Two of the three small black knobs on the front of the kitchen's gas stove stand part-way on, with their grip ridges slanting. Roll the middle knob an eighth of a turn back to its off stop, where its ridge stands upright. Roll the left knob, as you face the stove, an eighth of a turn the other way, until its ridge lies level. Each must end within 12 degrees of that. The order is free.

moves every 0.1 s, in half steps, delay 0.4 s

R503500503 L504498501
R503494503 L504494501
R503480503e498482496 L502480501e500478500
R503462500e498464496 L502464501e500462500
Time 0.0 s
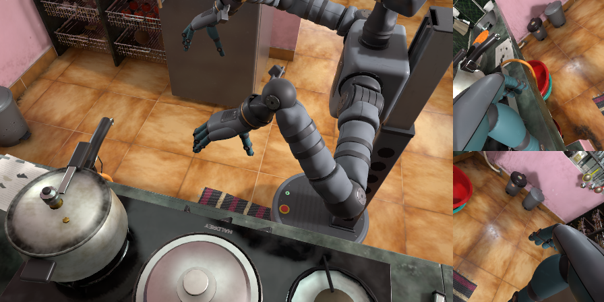C552 R486654473500600500403500526096t515488623i521606624m504606625r487607622l472604602e551632515 L504650372500600500597500474096t515512623i521394624m504394625r487393622l472396602e566646335

R503454500e498456496 L504454501e501454498
R504456501e498458496 L504454501e501454498
R503462503e498462499 L503462503e500460500
R502476501e498474499 L502476501e499476502
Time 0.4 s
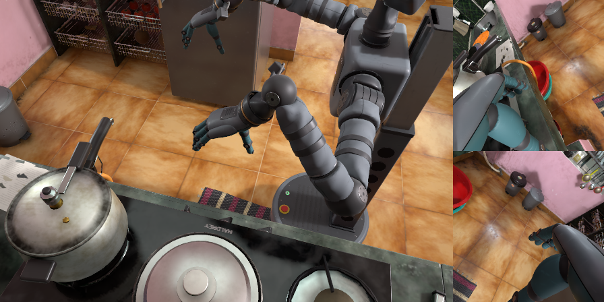C552 R486650473500600500403500526096t515488623i521606624m504606625r487607622l472604602e551630514 L504646372500600500597500474096t515512623i521394624m504394625r487393622l472396602e566644335

hold
hold
hold
hold
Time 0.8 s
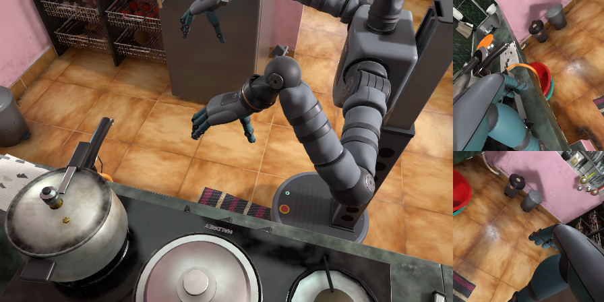C552 R486641473500600500403500526096t515488623i521606624m504606625r487607622l472604602e551620514 L504637372500600500597500474096t515512623i521394624m504394625r487393622l472396602e566634335

hold
hold
Li501500500r500507501l500501500
Li502500500m501500500r500533498l502518507
Lm502500500r502562474l505549500
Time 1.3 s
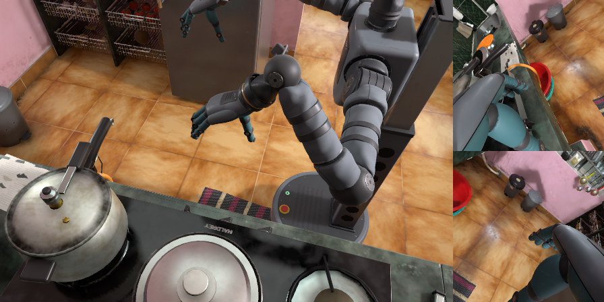C552 R486641473500600500403500526096t515488623i521606624m504606625r487607622l472604602e551619515 L504637372500600500597500474096t515512623i521394624m504394625r487393622l472396602e566634335

Li502500500r502556453l507563475
Lr503533451l505546453
Lr502508471l503518460
Ll500501479
Ll501500496
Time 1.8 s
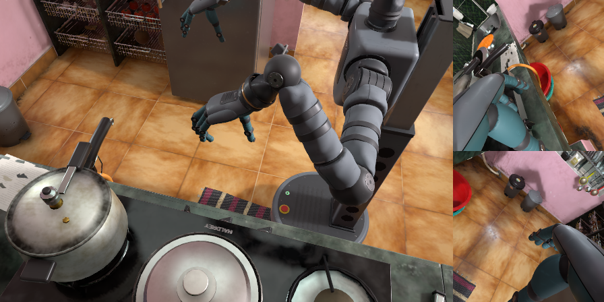C552 R486641473500600500403500526096t515488623i521606624m504606625r487607622l472604602e551619515 L504637372500600500597500474096t515512623i523395624m506394625r488453599l476444603e566634335

L501506498497500503500t500495501i500508501m500505500r500499496l501499496
L495520493495498509500t500490501i500514501m500511500
L488538487488496516500t500489501i500514501m500512500l500499498
L480556480483494523500t500487500i500511500m500512500
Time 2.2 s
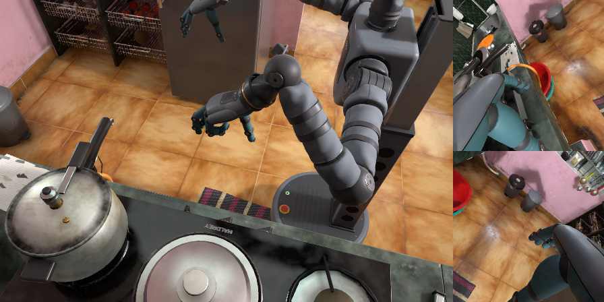C552 R486641473500600500403500526096t515488623i521606624m504606625r487607622l472604602e551619515 L504637372500600500597500474096t515512623i524395624m506394625r490461570l478462562e566634335

L474566478482492527500t500488500i500511500m500512500
L473568479481492528500t500487500i500511500m500512500
L474568481478492529500t500486500i500511500m500512500
L476566485478490529500t500488500i500512500m500512500
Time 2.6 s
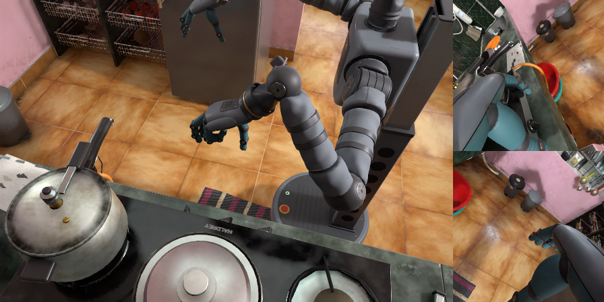C552 R486641473500600500403500526096t515488623i521606624m504606625r487607622l472604602e551619514 L500645368489599492597509477077t515500624i524410626m506406625r490460566l479461560e565648338

L477562490479488527500t500490500i500512500m500512500
L477558493478488526500t500491500i500511500m500512500
L481554497478486526500t500491500i500506500m500507500
L487548502478484526500t500492500i500504500m500505500
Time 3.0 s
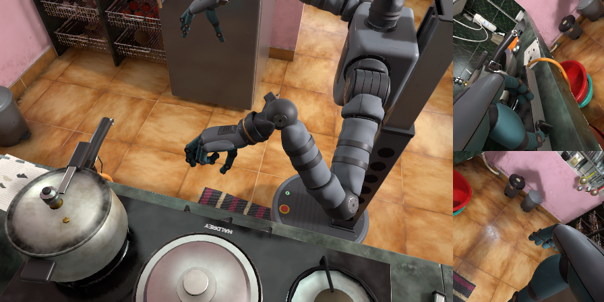C552 R486641473500600500403500526096t515488623i521606624m504606625r487607622l472604602e551619514 L493661363469592476594527480046t515484624i524424626m506421625r490460566l479461560e572668345

L493538505478484523500t500497500m500504500
L500530506476484522500m500501500
L507522504477482520500t500493498i499504498m500504498r500500498l500500499
L516514503476480519500t500498500i500500499m500501500r500500499l501500500
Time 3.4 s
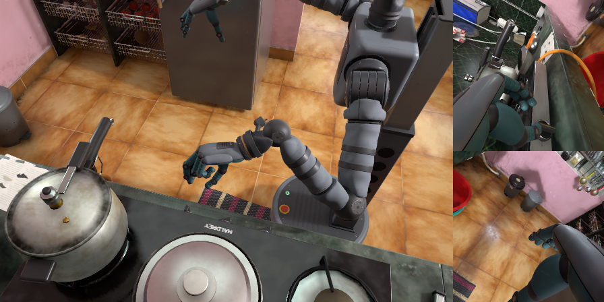C552 R486641473500600500403500526096t515488623i521606624m504606625r487607622l472604602e551619514 L488671361457581460590540484027t515475624i524434626m506432625r490460566l479461560e580676350

L523510501474478518500i500499500l500500501e523530544
L527506499476478516500r500500501l500500501
L531504498477478515500
L535502496475476513500
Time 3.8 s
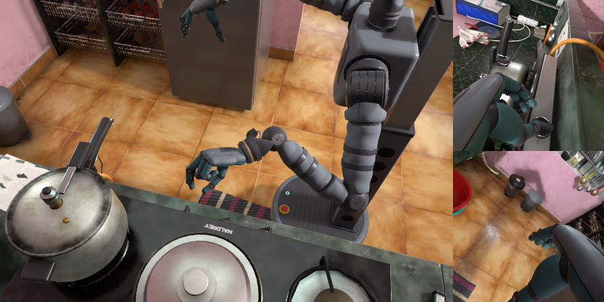C552 R486641473500600500403500526096t515488623i521606624m504606625r487607622l472604602e550619514 L488677362452565441585551488018t515470624i523437625m506436624r490460566l479461559e587686360

L538502496475474513500
L538502499477474512500
L538504499478474510500
L538506499478474510500
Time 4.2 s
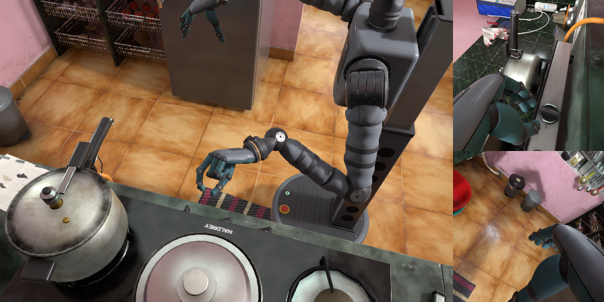C552 R486641473500600500403500526096t515488623i521606624m504606625r487607622l472604602e550619514 L494678361457547423580559492021t515471624i524435625m506436625r490460566l479461560e593691370

L537508497478476510500
L534510497479476509500e499502510
L528510498484480507500e492500501
L520508499488486505500e492502501
